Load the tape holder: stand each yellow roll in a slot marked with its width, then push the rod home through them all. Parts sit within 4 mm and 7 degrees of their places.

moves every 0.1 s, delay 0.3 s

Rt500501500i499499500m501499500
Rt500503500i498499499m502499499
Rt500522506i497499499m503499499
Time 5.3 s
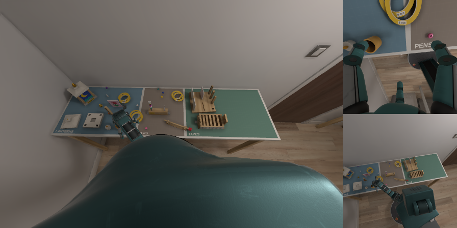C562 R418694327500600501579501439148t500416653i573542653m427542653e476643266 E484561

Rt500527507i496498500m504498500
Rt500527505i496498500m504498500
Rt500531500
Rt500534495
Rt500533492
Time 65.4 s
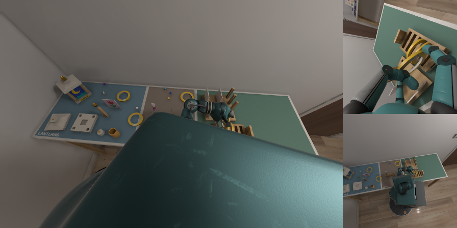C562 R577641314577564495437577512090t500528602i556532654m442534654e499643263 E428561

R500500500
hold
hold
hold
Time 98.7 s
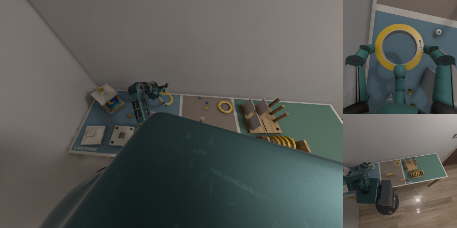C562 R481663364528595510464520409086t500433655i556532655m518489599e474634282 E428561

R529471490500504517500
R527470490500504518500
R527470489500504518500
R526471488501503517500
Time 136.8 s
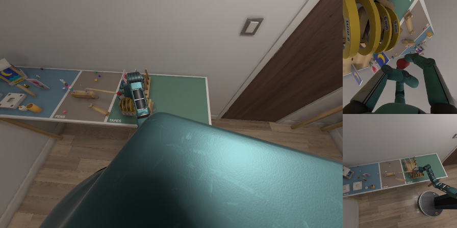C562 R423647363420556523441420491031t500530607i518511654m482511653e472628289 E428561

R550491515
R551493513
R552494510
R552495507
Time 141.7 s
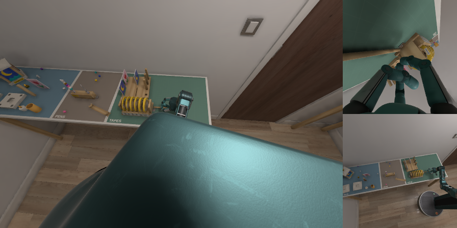C562 R484672355423560524437424488014t500529604i508504649m493504648e499637276 E428561

hold
R500500500t500500498
hold
hold
R498497503499498500500
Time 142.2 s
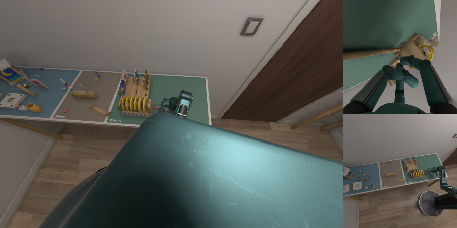C562 R484672355423560524437424488015t500530605i508504649m493504648e499637276 E428561

R496493506498495499500
R493486511497491499500t500500501
R490480515496488498500t500500502
R488477516495487497500
R489478515495487497500t500500502
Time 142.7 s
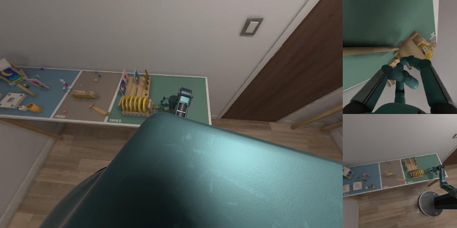C562 R483670356423561519437424486014t500529604i508504649m493504648e500635279 E428561

R492483511497490498500t500500501
R495489506498494499500t500500498
R497494502499497500500
hold
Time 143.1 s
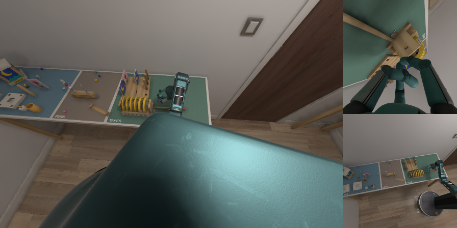C562 R478662362423564501437425480014t500529606i508504649m493504648e499624294 E428561

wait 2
Rt500500501i510506502m489507503
Ri511506502
Rt500500502i517510507m483510507
Ri517510505m483510505
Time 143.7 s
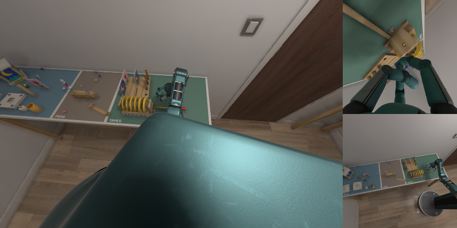C562 R477659363423564495438425477014t500529604i508504649m493504648e499620298 E428561

Ri518510504m482510504
Rt500500498i518510503m482510503
Ri518511501m482510501
Ri518511500m482511500
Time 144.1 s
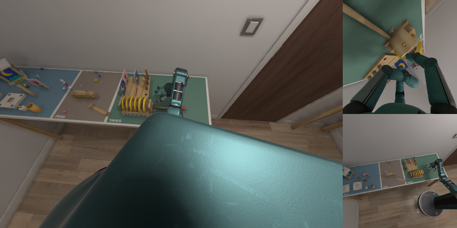C562 R477659363423564496438425477040t500529606i525514655m476514655e499620298 E428561

Ri516509498m483510498
Ri515509497m484509497
Rt500500501i513508496m486508496
Ri511506496m490506496
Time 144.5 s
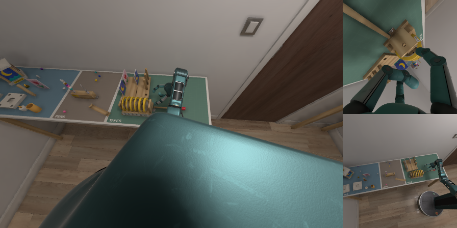C562 R477659363423564496438425477074t500529604i546527658m454527657e499620298 E428561

Rt500500502m494504498 B500500499
Rt500500501 B500500492
Rt500499498 B500500478
R501500500t500499497 B500500461
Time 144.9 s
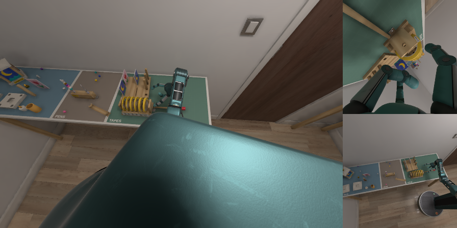C562 R477659363423564496438425477100t500529605i563536654m437537653e499620298 E428561

R502500501t500499497 B500500448
B500500439
R501500500 B500500433
R501500499 B500500431
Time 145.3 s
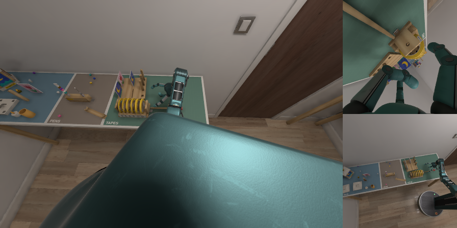C562 R477659363424564496438425477104t500529604i566538652m433538653e499620298 E428561

Rt500501501 B500500433
B500500439
Rt500501502 B500500448
R499500500t500500501 B500500461
